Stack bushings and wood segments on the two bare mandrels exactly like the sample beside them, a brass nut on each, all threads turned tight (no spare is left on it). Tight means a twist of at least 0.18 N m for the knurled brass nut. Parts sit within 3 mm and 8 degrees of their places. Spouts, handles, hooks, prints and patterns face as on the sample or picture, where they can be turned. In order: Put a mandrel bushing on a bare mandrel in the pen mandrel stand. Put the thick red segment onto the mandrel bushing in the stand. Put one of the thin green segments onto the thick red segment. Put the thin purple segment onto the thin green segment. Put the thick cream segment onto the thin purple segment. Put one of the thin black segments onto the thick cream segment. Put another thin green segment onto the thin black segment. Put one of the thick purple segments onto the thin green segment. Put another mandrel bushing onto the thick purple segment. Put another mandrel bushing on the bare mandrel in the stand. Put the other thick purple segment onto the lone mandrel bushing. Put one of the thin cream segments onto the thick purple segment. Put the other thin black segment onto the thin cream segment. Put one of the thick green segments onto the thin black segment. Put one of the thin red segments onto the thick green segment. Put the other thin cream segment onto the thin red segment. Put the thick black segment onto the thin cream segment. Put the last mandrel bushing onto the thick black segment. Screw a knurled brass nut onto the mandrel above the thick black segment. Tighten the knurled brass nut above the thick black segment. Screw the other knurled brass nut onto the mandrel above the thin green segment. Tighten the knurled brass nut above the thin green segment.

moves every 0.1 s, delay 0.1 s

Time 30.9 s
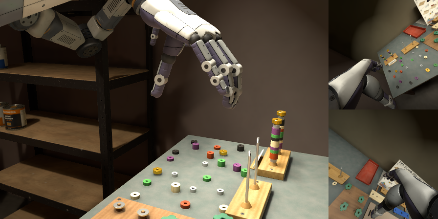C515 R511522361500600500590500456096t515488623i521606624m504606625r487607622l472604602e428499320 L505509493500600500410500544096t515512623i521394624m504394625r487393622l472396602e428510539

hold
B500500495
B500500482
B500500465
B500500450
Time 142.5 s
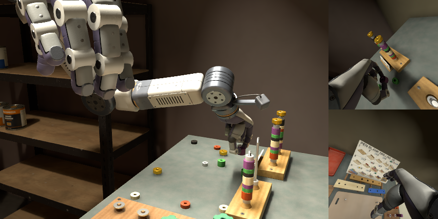C515 R483507313500600500569500428096t515488623i521606624m504606625r487607622l472604602e390484304 L551578443500600500434500425008t518470606i518438609m507455563r490458556l478459551e459542458

L502474478499520500500
L502474477500521500500
L502476476500520500500
L503476474500520500500
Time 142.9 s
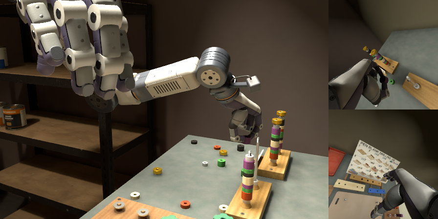C515 R483507313500600500569500428096t515488623i521606624m504606625r487607622l472604602e391484304 L552568434500600500416500446008t518470606i518438609m507455563r490457556l478458551e460540461

L503477471500520501500e512491502
L503478469500520501500
L503483471499517500500
L502490476499512500500
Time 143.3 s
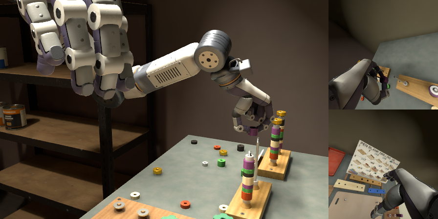C515 R483507313500600500569500428096t515488623i521606624m504606625r487607622l472604602e391484304 L553559423500600501404500471008t518470606i518438609m507455563r490457556l478458551e465537462

L501496484499507500500
hold
hold
L500500500500500500500
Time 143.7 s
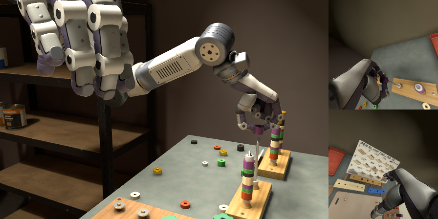C515 R483507313500600500569500428096t515488623i521606624m504606625r487607622l472604602e391484304 L553556416500600500401500483008t518470606i518438609m507455563r490457556l478458551e467536460

hold
L500501500
L500503500
L500505500
L500506500
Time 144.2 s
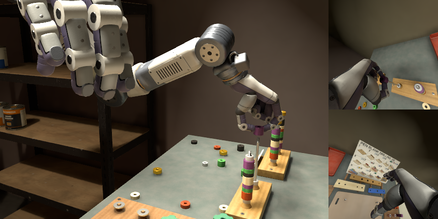C515 R483507313500600500569500428096t515488623i521606624m504606625r487607622l472604602e390484304 L554557416500600500401500483008t518470606i518438609m507455563r490457556l478458551e467536460

L500505500
L500504500
L500505500
L500508500
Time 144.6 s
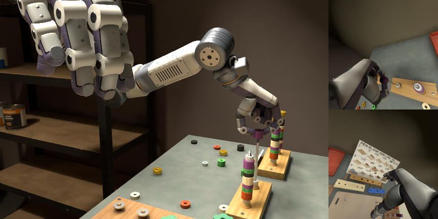C515 R483507313500600500569500428096t515488623i521606624m504606625r487607622l472604602e390484304 L554559416500600500401500483008t518470606i518438609m507455563r490457556l478458551e466536460

L500511500
L500515500497500499500
L500519501494500499500
L500522501489500498500
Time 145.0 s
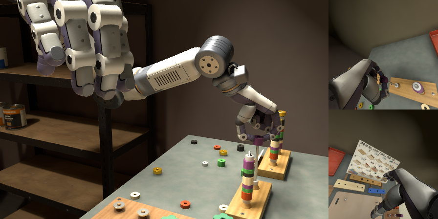C515 R483507313500600500569500428096t515488623i521606624m504606625r487607622l472604602e390484304 L554563416500600497401500483008t518470606i518438609m507455563r490457556l478458551e465538460

L500523501484500497500
L499525501482500497500
L499525501482500497500
L500526501485500497500
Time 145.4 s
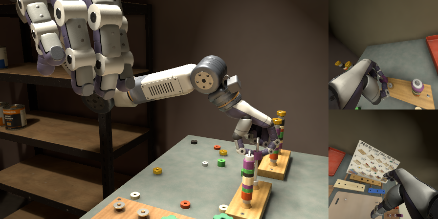C515 R483507314500600500569500428096t515488623i521606624m504606625r487607622l472604602e390484304 L554573415503597477401499483008t518470607i518438609m507455563r490457556l478458551e458542462

L500528500489500497500
L500526500
L500521500
L500513500
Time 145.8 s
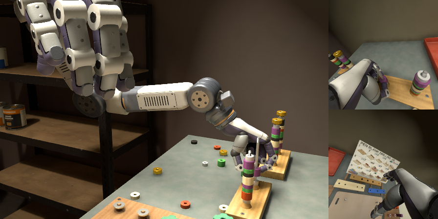C515 R483507313500600500569500428096t515488623i521606624m504606625r487607622l472604602e390484304 L554583415506593465401500483008t518470607i518438609m507455563r490457556l478458551e452545463

hold
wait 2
Lt500498499i501504498
Lt500501500i500501500
Lt500502500i500498500
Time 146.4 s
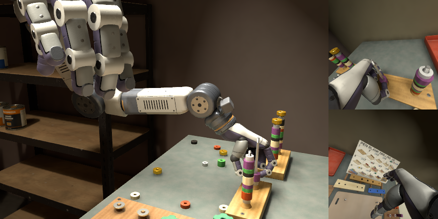C515 R483507313500600500569500428096t515488623i521606624m504606625r487607622l472604602e390484304 L554585415506593465401500483009t518470607i518438609m507455563r490457556l478458551e451545463

Lt500505501i500496500
Lt499508501i499492499m500501503r500501502l500501501
Lt499506500i499493499m500501506r500504504l501503503
Lt499502499i499496499r500501505l501502505
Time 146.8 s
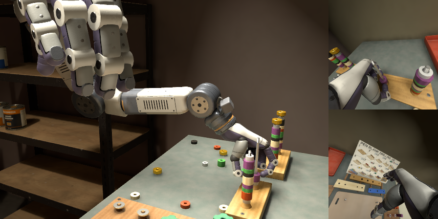C515 R483507313500600500569500428096t515488623i521606624m504606625r487607622l472604602e390484304 L554585415506593465401500483018t517476608i517432609m507455564r490457556l478459551e451545463

Lt500499499m500500506r500501503
Li500501499m500500505r500500506l500500502
Li500501500m500501505l500500502
L497498504t500499500r500501505
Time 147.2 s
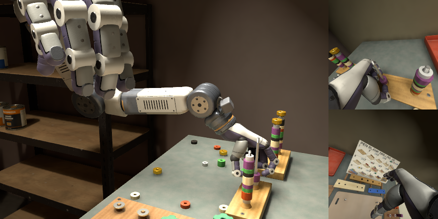C515 R483507313500600500569500428096t515488623i521606624m504606625r487607622l472604602e390484304 L554585415506593465401500483019t517477607i517430608m507456572r490459563l478461556e451545463

L493494508501500501500r500500502
L481492511505502501500r500500501l501500502
L466492509511504502500e483501520
L453495505514505502500
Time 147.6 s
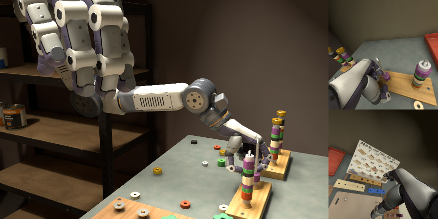C515 R483507313500600500569500428096t515488623i521606624m504606625r487607622l472604602e390484304 L549583418505595469401500485017t517476607i517430608m507457574r490460566l479461558e449545466

L447498501515506502500l500500501
L443502497514507502500
L443504495513508501500
L444505493511508501500
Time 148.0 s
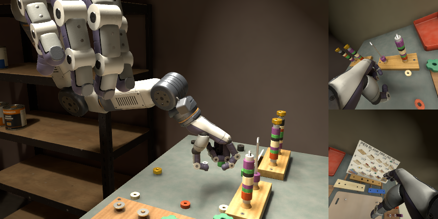C515 R483507313500600500569500428096t515488623i521606624m504606625r487607622l472604602e390484304 L528582419501599488400500493017t517476607i517430608m507457574r490460566l479461559e438547473

L444506493508508501500
L443507493506507501500e467499514
L443508493504507500500
L445509492502507500500
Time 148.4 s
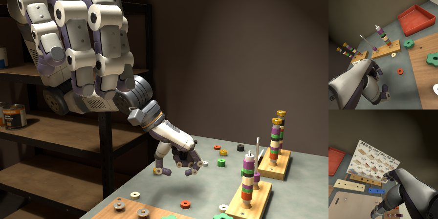C515 R483507313500600500569500428096t515488623i521606624m504606625r487607622l472604602e390484304 L506585417500600499400500503017t517476607i517430608m507457574r490460566l479461559e425547478

L447511492501507501500
L456511494500505501500
L468511496500504500500
L482509497
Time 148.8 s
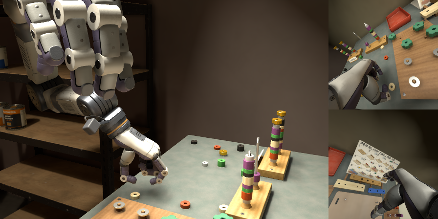C515 R483507313500600500569500428096t515488623i521606624m504606625r487607622l472604602e390484304 L486589415500600500401500511017t517476607i517430608m507457574r490460566l479461559e411546482

hold
L499502500
hold
hold
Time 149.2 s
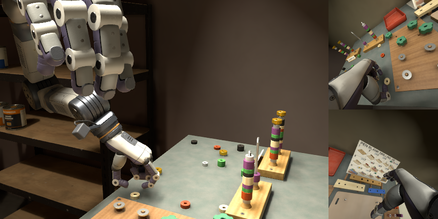C515 R483507313500600500569500428096t515488623i521606624m504606625r487607622l472604602e390484304 L483590414500600500401500512017t517476607i517430608m507457574r490460566l479461559e407545483

L500506500
L500511500
L500514500
L500513500
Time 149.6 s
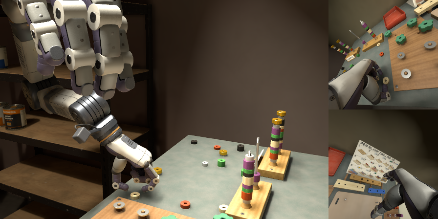C515 R483507313500600500569500428096t515488623i521606624m504606625r487607622l472604602e390484304 L483593414500600500401500512017t517476607i517430608m507457574r490460566l479461559e407545483

L500511500
L500507500
L500504500
hold
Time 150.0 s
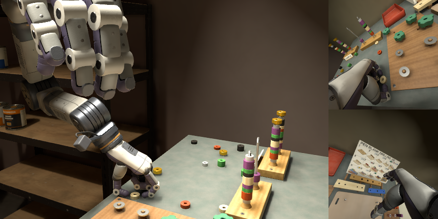C515 R483507313500600500569500428096t515488623i521606624m504606625r487607622l472604602e390484304 L483597414500600500401500512017t517476607i517431607m507457574r490460566l479461559e406545482

hold
Lt501495500i501505501
hold
hold
Li500505500
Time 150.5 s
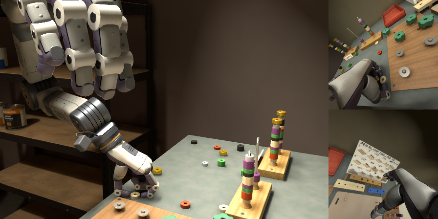C515 R483507313500600500569500428096t515488623i521606624m504606625r487607622l472604602e390484304 L483597414501600500401501512011t518472607i518434608m507457574r490460566l479461559e406545482

Lt500499500i500505500
Lt500498500i500505500
Lt499501499i500501499
Lt500498498i501503498m500500498r500500498l500500498
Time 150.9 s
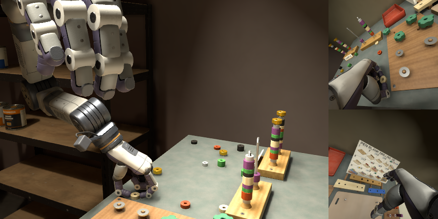C515 R483507313500600500569500428096t515488623i521606624m504606625r487607622l472604602e390484304 L483597414501600500401501512009t518471607i518437608m507457574r490460566l479461559e406545482

Lm500500497r500500497l501500497
Lt501496499i501504499m500500497
Lm500500497r500500497l501499497
Lt500497499i500505499m500500497r500500497
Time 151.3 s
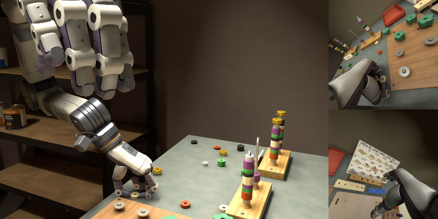C515 R483507314500600500569500428096t515488623i521606624m504606625r487607622l472604602e390484304 L483597414500600500401500512008t518470606i518437607m507457571r490460563l479461557e406545482

Lm500500497l500500498
Lt500497499m500500497r500500497l500500498
L500499500e504500503
L501495500m500500497r500499497l500499498e505499503
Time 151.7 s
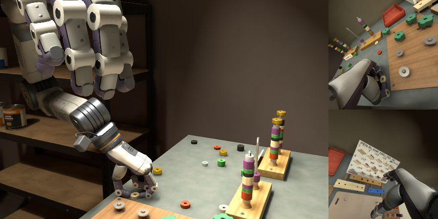C515 R483507313500600500569500428096t515488623i521606624m504606625r487607622l472604602e390484304 L483597414500600500401500512008t518470606i518437607m507457567r490460560l479460554e406545482

L506486501
L513476503500498500500
L523468505500497500500i501505498m500499498r500499498l500499499
L534464506500495501500
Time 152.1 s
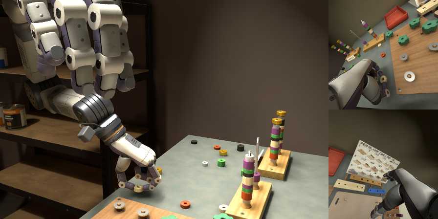C515 R483507313500600500569500428096t515488623i521606624m504606625r487607622l472604602e390484304 L486591415500600500401500511008t518470606i518437608m507457565r490459558l478459552e409545483

L544462506500494501500
L549464505500494500500m500499499r499499499l500499499
L551467504500494500500
L552469503500493500500e549500483
